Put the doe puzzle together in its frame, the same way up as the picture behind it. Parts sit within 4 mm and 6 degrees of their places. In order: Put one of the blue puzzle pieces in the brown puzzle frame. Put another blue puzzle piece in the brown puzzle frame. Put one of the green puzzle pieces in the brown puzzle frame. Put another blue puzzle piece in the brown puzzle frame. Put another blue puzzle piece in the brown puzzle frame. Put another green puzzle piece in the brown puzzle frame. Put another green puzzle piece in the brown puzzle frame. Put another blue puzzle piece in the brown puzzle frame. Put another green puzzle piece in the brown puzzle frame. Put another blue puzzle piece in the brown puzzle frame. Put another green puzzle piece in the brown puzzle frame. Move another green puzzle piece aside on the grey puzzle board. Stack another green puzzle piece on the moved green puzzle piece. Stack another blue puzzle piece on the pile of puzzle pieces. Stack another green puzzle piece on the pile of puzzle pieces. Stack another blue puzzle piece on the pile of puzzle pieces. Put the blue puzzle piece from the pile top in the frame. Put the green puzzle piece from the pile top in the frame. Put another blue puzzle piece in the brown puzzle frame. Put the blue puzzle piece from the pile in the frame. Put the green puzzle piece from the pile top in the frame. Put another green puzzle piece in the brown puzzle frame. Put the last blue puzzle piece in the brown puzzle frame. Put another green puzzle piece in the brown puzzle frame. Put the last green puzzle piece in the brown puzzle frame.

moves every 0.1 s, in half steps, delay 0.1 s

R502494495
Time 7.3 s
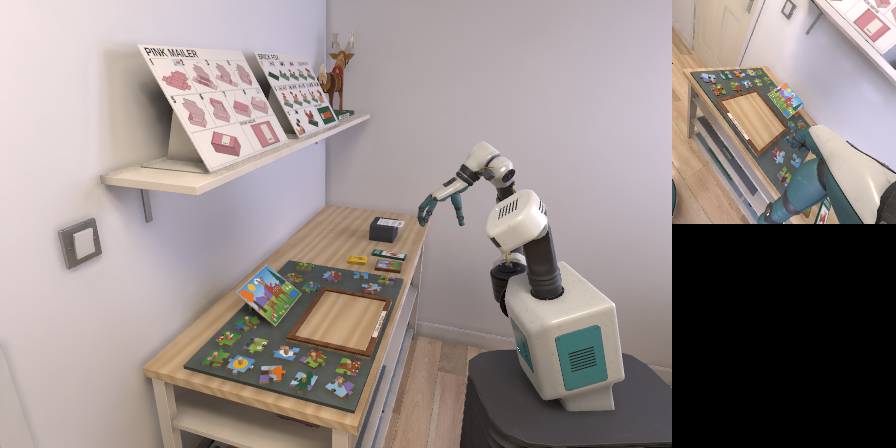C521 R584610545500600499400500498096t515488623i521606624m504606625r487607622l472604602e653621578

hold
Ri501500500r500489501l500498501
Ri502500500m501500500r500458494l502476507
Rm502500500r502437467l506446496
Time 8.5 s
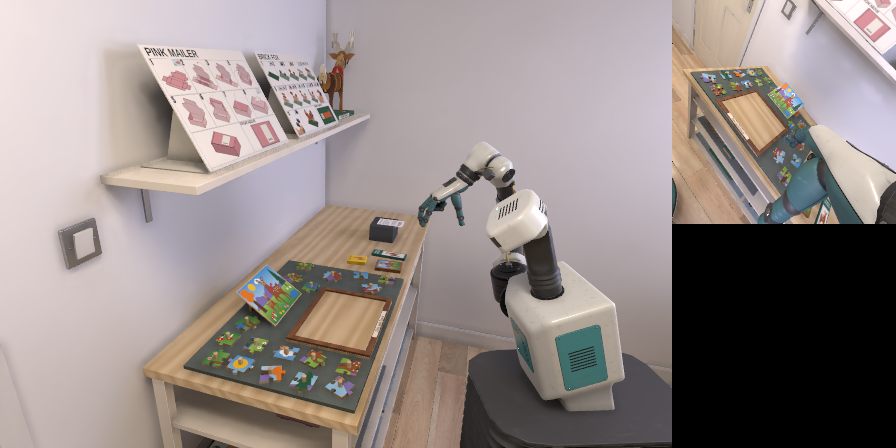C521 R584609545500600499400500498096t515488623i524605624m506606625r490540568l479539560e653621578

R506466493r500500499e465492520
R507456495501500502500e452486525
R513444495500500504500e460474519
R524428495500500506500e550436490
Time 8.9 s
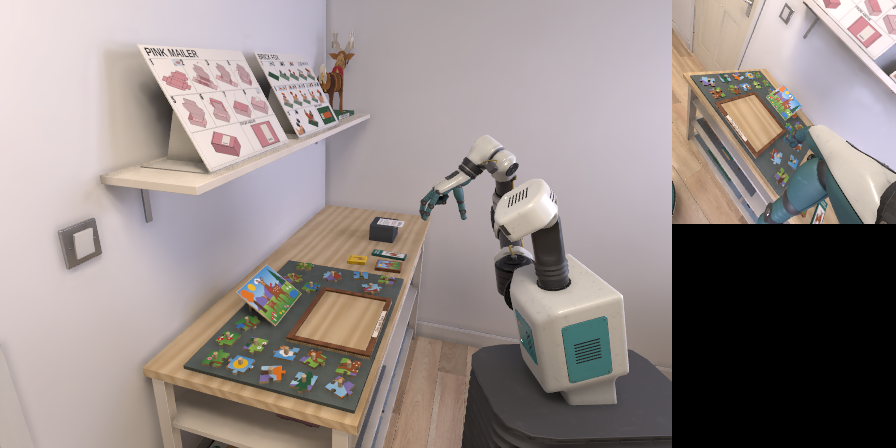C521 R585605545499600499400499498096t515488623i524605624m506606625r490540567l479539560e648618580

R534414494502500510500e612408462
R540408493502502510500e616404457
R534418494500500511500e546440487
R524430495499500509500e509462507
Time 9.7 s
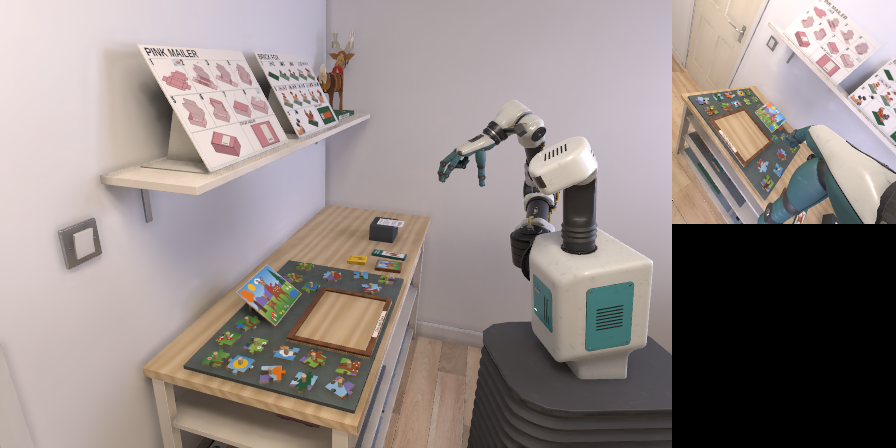C521 R597576545487599499401487498096t515488623i524605624m506606625r490540566l479539560e670593574

R526432495498500507500e512460504
R524436495500500506500e505464509
R522436496500500506500e507464508
R519438495500500506500e500466511
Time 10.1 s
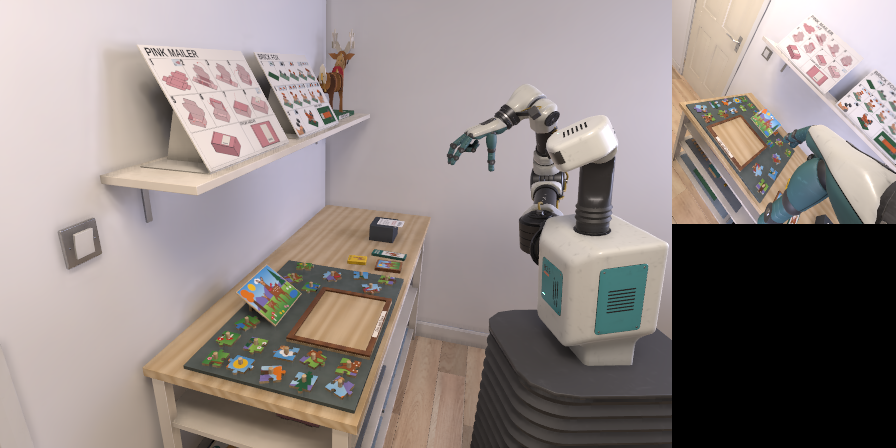C521 R602564545482598499402482498096t515488623i524605624m506606625r490540566l479539560e673585574

R520436497500500506500e508460505
R519440495500500506500e503464507
R518442496e503464507
R517440494500500504500e506462504
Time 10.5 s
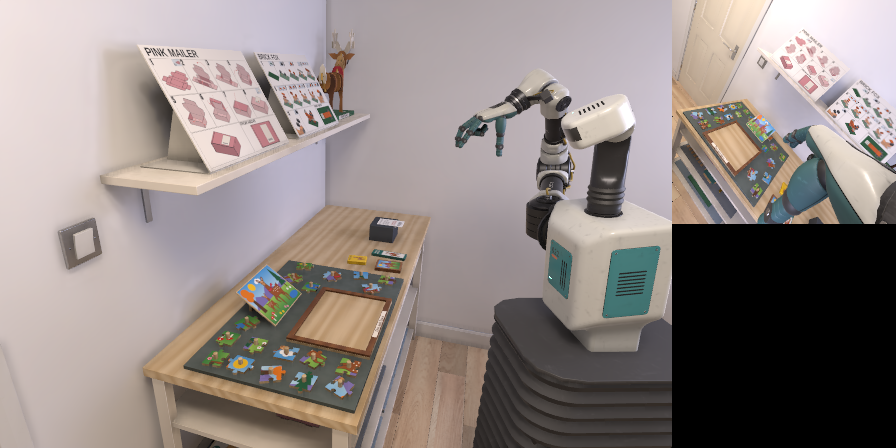C521 R605554546478598499402478498096t515488623i524605624m506606625r490540566l479539560e677577575

R514440497500500504500e497462510
R513442495500500504500e492466512
R513444495501500504500e497464510
R513440495501500504500e506458504
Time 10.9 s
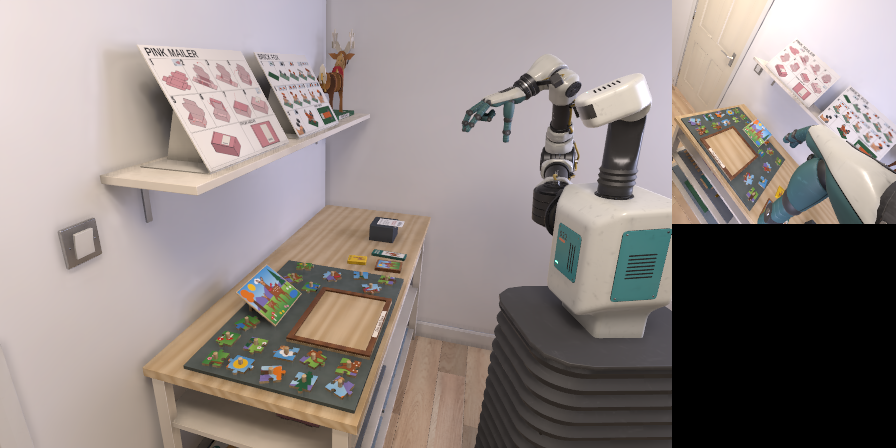C521 R609542545475597499403475498096t515488623i524605624m506606625r490540566l479539560e678569575

R513440495500500504500e502458506
R511444494500500504500e491466510
R509446495e493466509
R509444495501500502500e501458504
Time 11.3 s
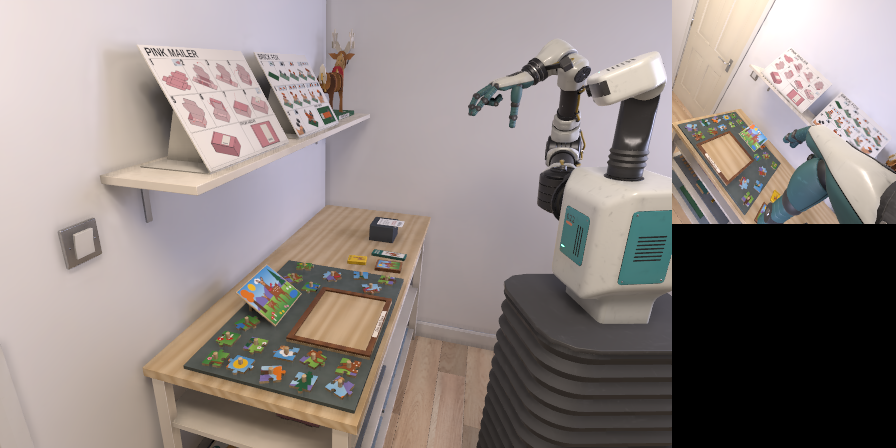C521 R612532546472596499404472498096t515488623i524605624m506606625r490540566l479539560e681560575

R509442495501500502500e505456502
R509442495e501458504
R507444495499500503500e485464512
R505446496499500503500e487464511
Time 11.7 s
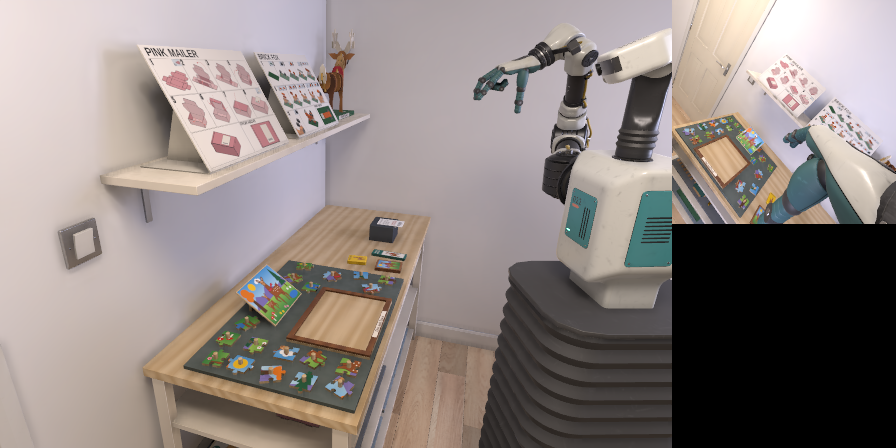C521 R614521546471596499404471498096t515488623i524605624m506606625r490540566l479539560e683551575

R502448495e490464508
R504448494501500502500e496462506
R504450494e476466515
R502458495e430480535
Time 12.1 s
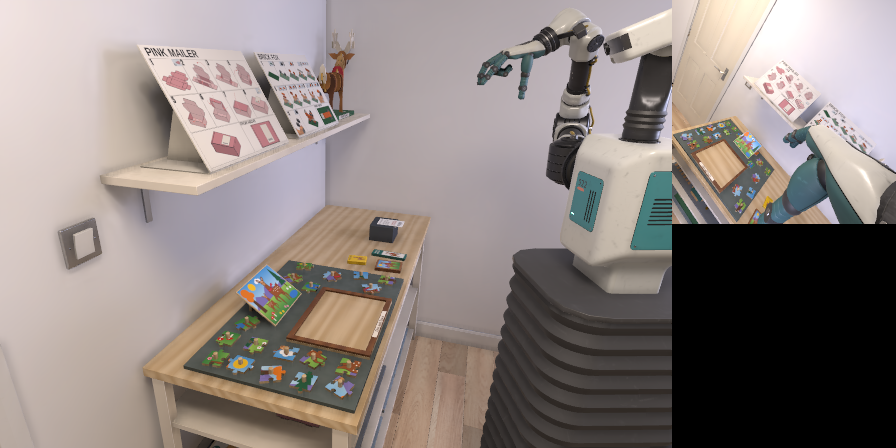C521 R615512546469595499405469498096t515488623i524605624m506606625r490540566l479539560e683543575

R498466494e375490549
R496474495e406492533
Re462492512
hold
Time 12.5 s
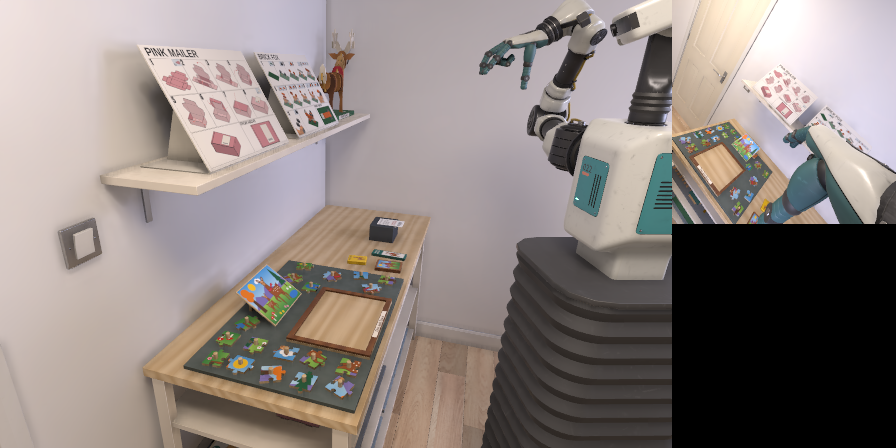C521 R615507546469595498405468498096t515488623i524605624m506606625r490540566l479539560e667539582

hold
hold
hold
hold
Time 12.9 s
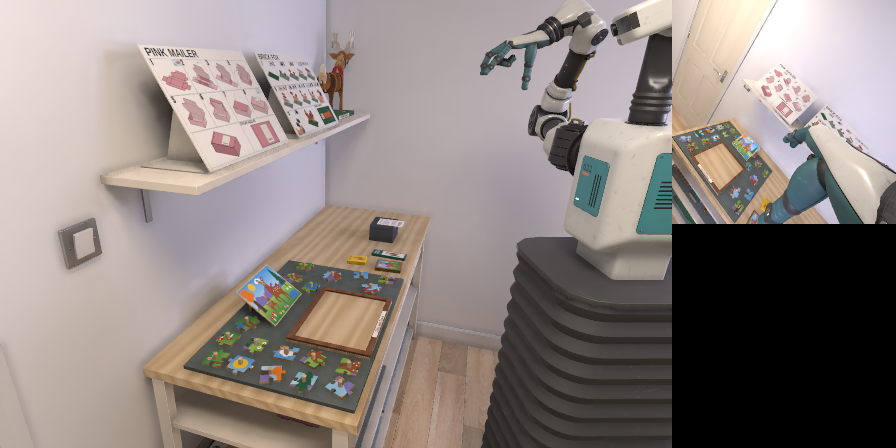C521 R616507546469595499405469498096t515488623i524605624m506606625r490540566l479539560e667539582

B501500501
B505499509
B513498522
B522498538
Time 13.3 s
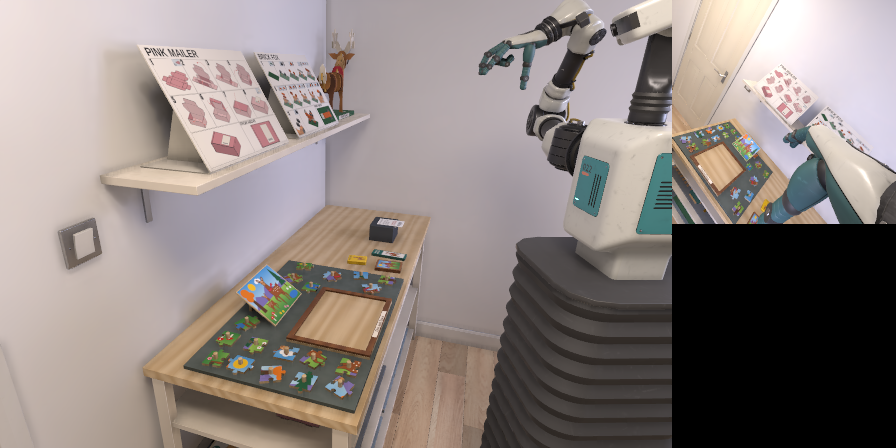C521 R614507545468595498405468496096t515488623i524605624m506606625r490540566l479539560e666539582

B531498552
B537497563
B542497570
B545497575
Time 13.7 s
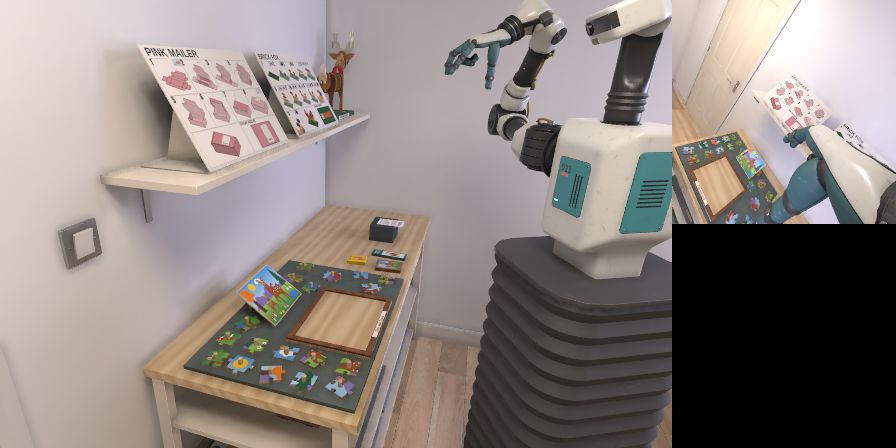C521 R586507539470595493407469481096t515488623i524605624m506606625r490540566l479539560e636539584

B544497574
B542497572
B538498565
B533498556
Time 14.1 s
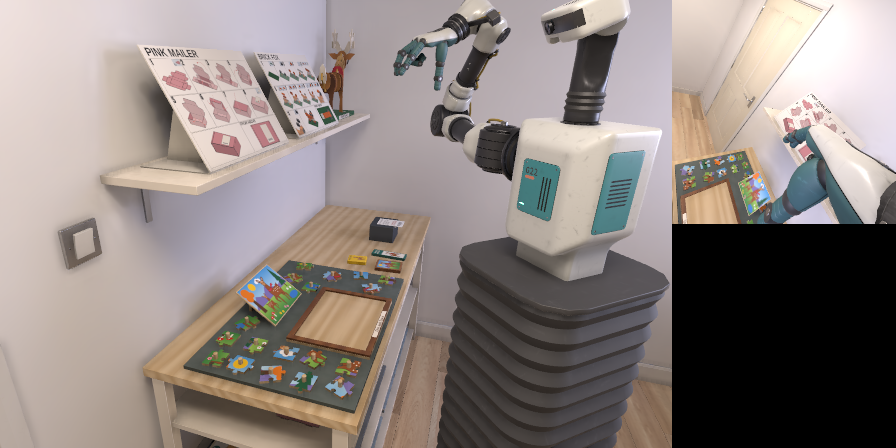C521 R552507524472595487413469462096t515488623i524605624m506606625r490540566l479539560e592539578

B525498543
B517498529
B507499513
hold
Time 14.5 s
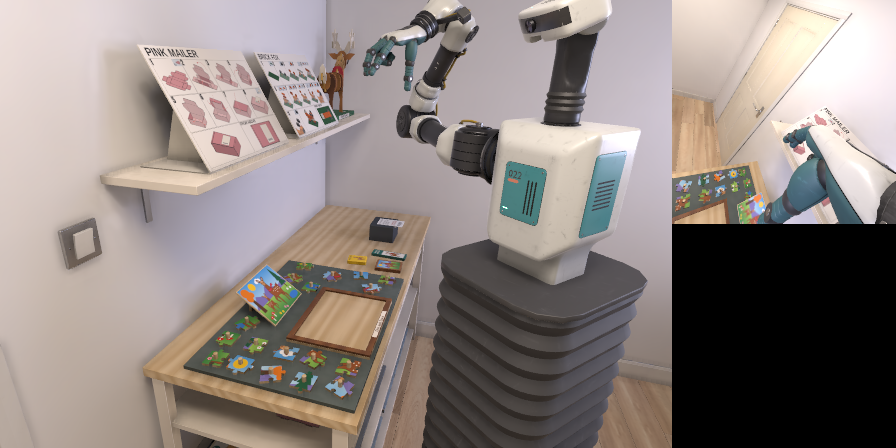C521 R534507512474595484418469452096t515488623i524605624m506606625r490540566l479539560e565539570

hold
hold
hold
hold
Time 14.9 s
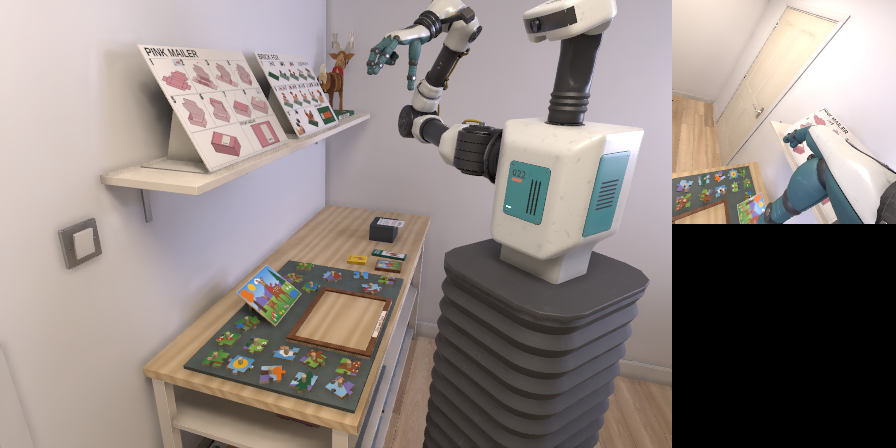C521 R537507513473595484418468453096t515488623i524605624m506606625r490540566l479539560e564539569

hold
hold
R499492492503498501500
R491492488504496500500
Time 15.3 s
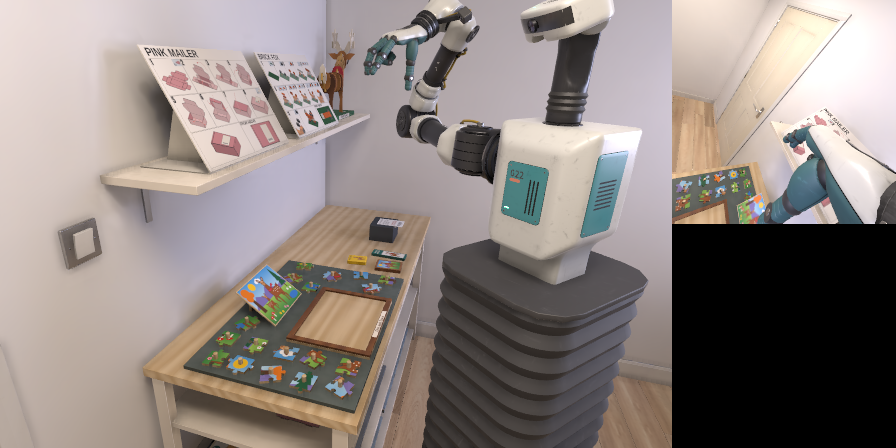C521 R535507513473595484418469452096t515488623i524605624m506606625r490540566l479539560e564539569

R478492482506494500500
R467492474506492500500
R456494467509490501500
R450496463511488500500
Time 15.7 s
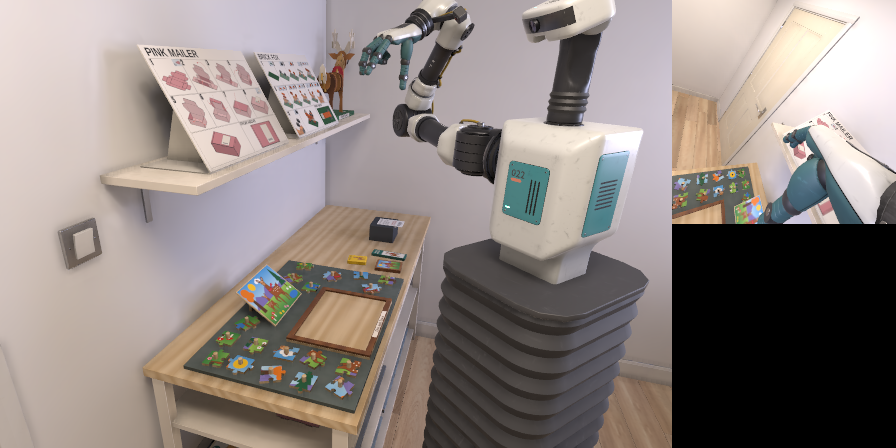C521 R531507510474596486420471447096t515488623i524605624m506606625r490540566l479539560e561538568

R444500459511486502500
R440504454511484502500
R433510446513482501500e438502470
R427518442513480501500e421510461
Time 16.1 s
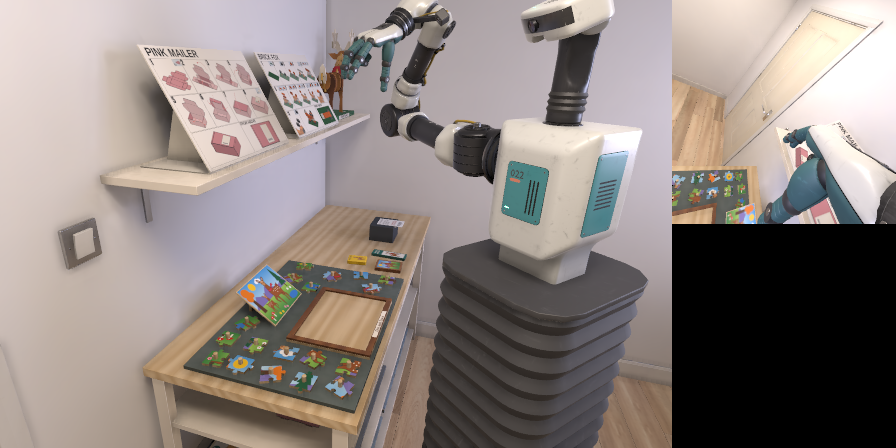C521 R519509503474596492426475438096t515488623i524605624m506606625r490540566l479539560e552536565

R420526434513476501500e422518457
R416538431513476500500
R419548426511476500500
R421560425510476498500
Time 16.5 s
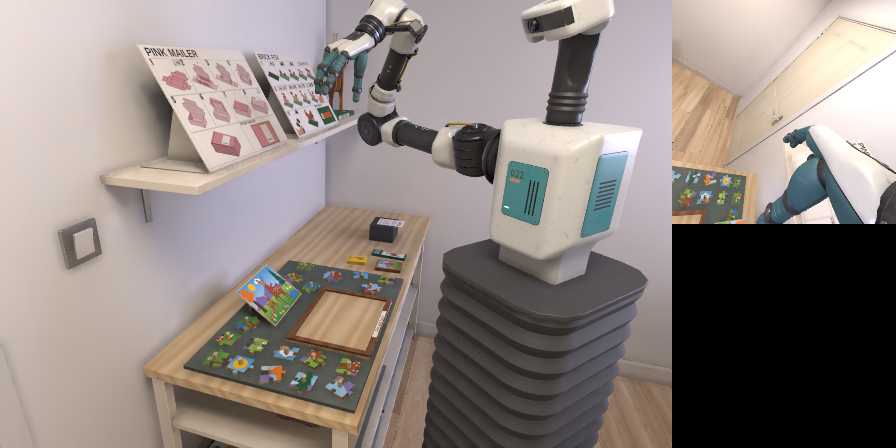C521 R504516491476597496437481425096t515488623i524605624m506606625r490540566l479539560e535540556

R424572424508476499500
R428586422507476497500
R434598422506478498500
R442608424505478496500
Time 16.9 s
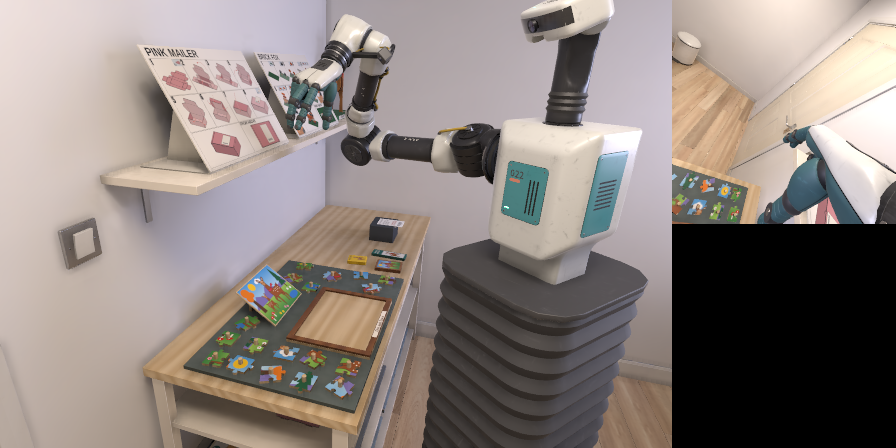C521 R489533477478598498450487414096t515488623i524605624m506606625r490540566l479539560e523551545

R451618426503480497500
R461626431502480495500
R474632437502482495500
R485636442500484494500
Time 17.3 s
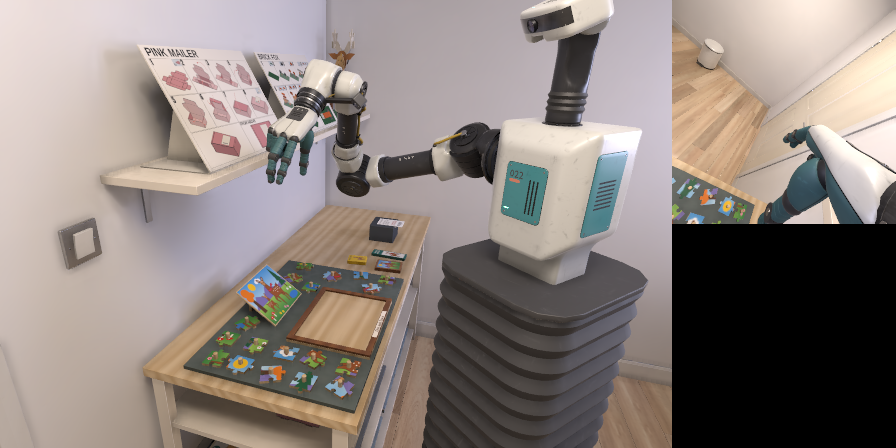C521 R479557464483598497462491408096t515488623i524605624m506606625r490540566l479539560e519571533

R496636448500488494500
R505638456500490494500
R516634462502492493500
R525630469502492493500
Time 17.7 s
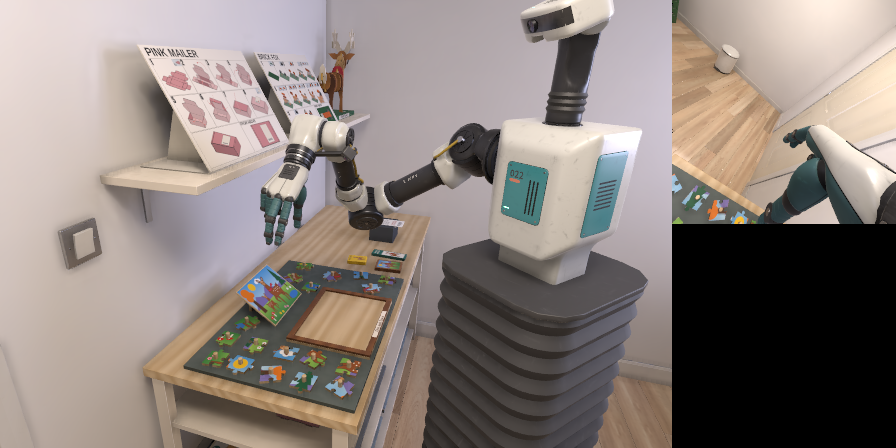C521 R478585454488599496470492405096t515488623i524605624m506606625r490540566l479539560e525592523

R531622475502494493500
R536616482502496493500
R541610485502498493500
R543598490502498495500
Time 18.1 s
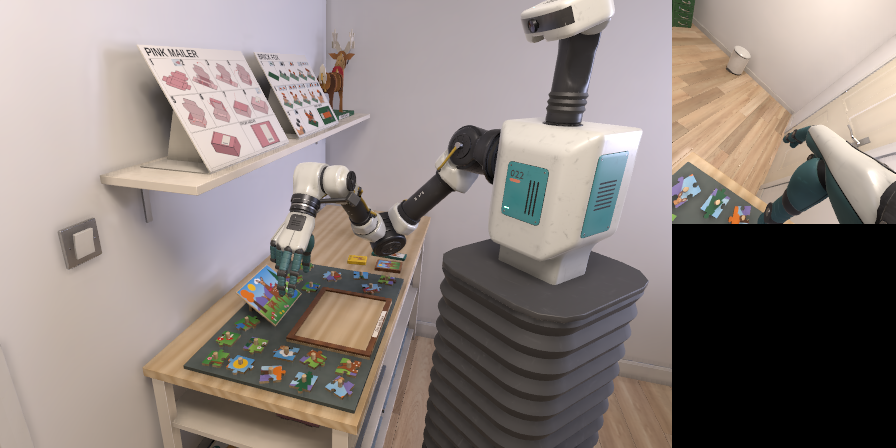C521 R485610450494600496473495404096t515488623i524605624m506606625r490540566l479539560e539608517

R542586493502498495500
R541574495504498494500
R540566498504500494500
R536554499503500497500
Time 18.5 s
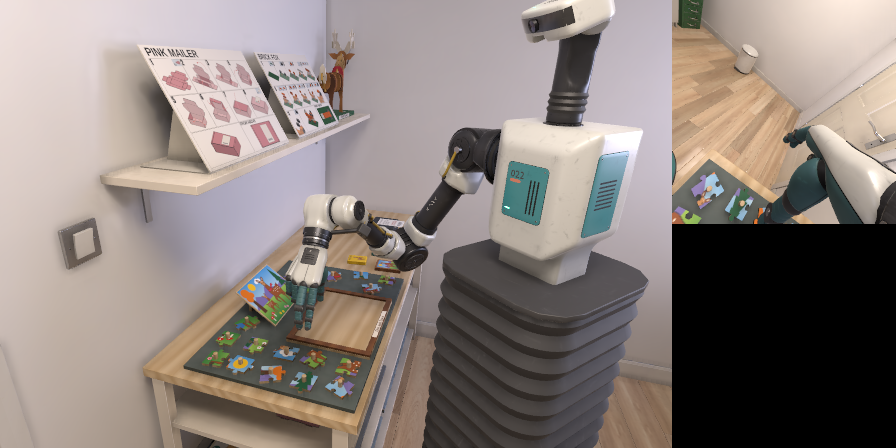C521 R493628449498600498474498403096t515488623i524605624m506606625r490540566l479539560e553618513

R530544500503500497500
R523530500
R515520499
R508508499
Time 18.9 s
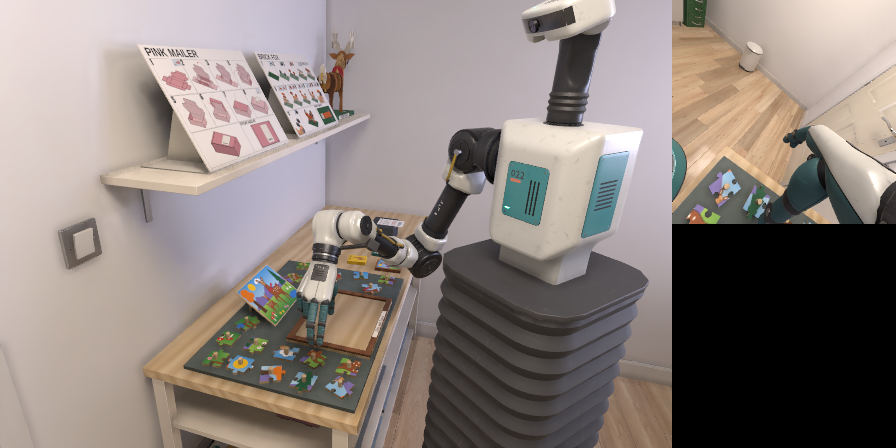C521 R498636449500600500474500403096t515488623i524605624m506606625r490540566l479539560e562622511

hold
R501498497
hold
hold
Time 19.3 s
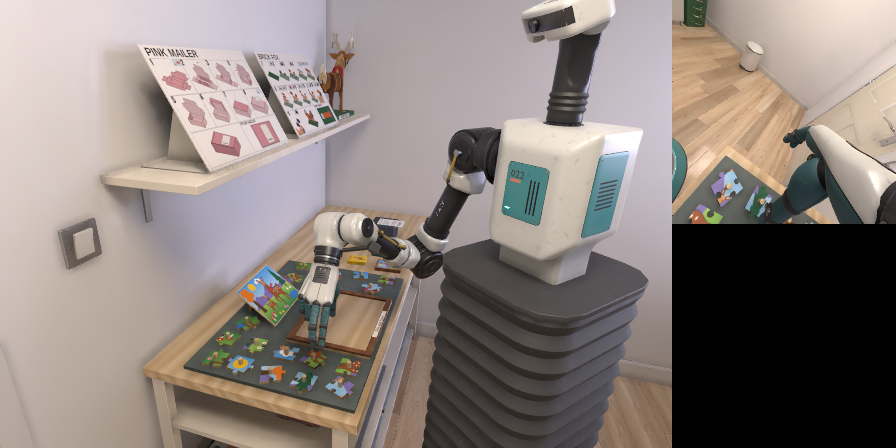C521 R499637449500600500474500403096t515488623i524605624m506606625r490540566l479539560e564622511

hold
hold
R503496497
R503494497
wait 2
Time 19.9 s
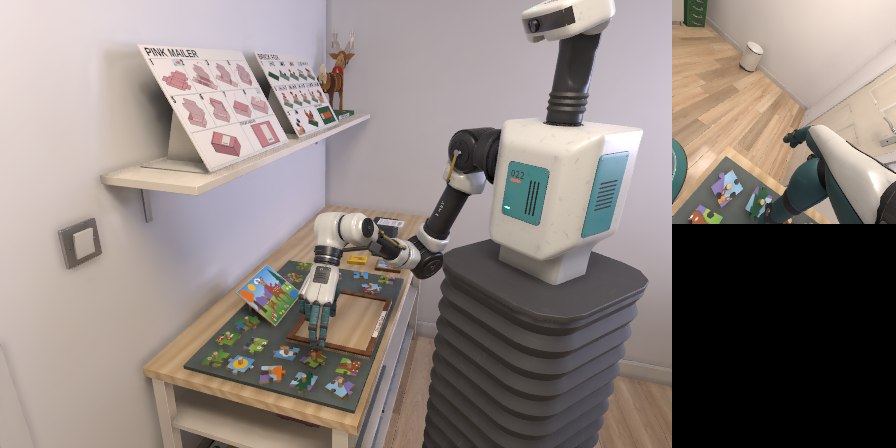C521 R499637449500600500474500403096t515488623i524605624m506606625r490540566l479539560e564622511

hold
R509512501t500509501i500488501m500491500
R518530502t500512501i500485501m500488500
R520544503t500513501i500487500m500488500
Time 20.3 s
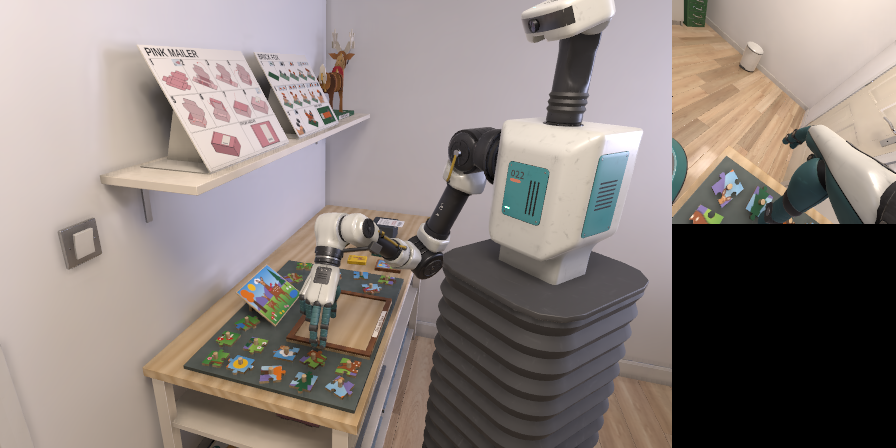C521 R500638449500600500474500403092t515493624i524598626m506601625r490540566l479539560e564622511

R518550504t500512500i500489500m500488500
R516552503t500513500i500488500m500488500
R513554501t500512500i500488500m500488500
R513552500t500512500i500488500m500488500
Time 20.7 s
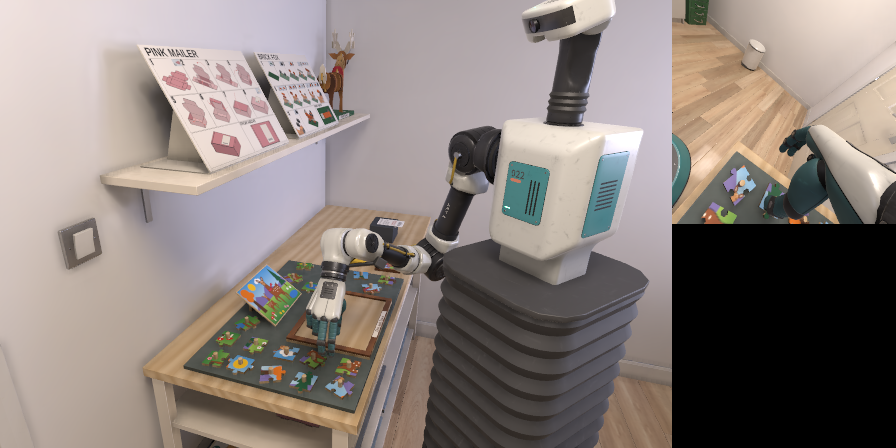C521 R503649450500600500474500403060t515509624i524582625m506586625r490540566l479539560e572624511

R511554502502500499500t500511500i500488500m500488500
R513552501t500510500i500488500m500488500
R513552501t500509500i500495500m500488500
R516552503t500509500i500496500m500495500
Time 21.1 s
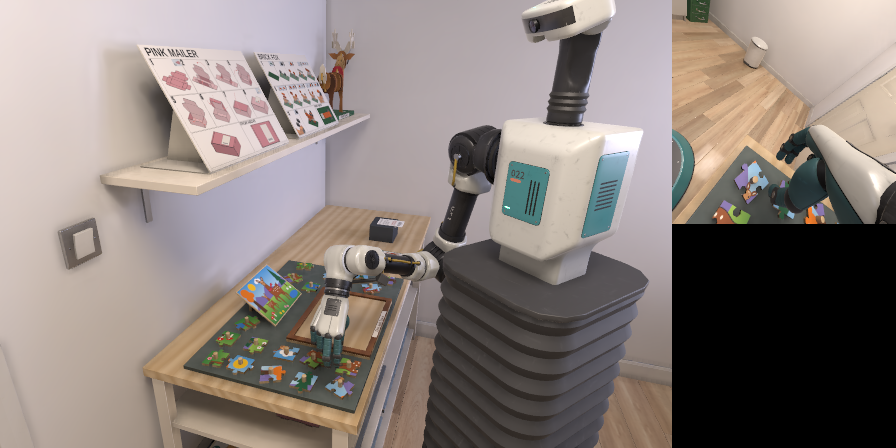C521 R506660451500600500474500403033t515522624i524567626m506571626r490540566l479539560e578625510

R518550504t500503500m500496500
R514544503t500504500
R509536501t501506499i500496499m500495499r500500499l500500499
R504518499t500501500i500499500m500499500
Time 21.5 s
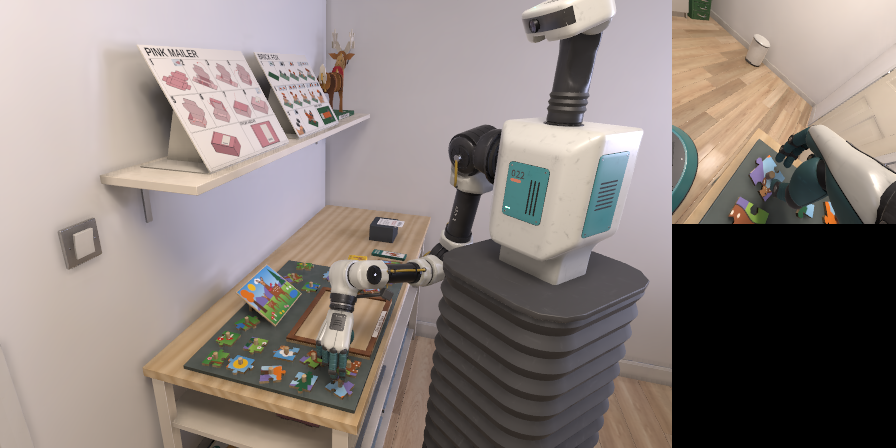C521 R508669452500600500474500404023t515528625i524565626m506565626r490540566l479539560e583625509

Rt499500500
Rt499498500
Ri500501500
R499498498
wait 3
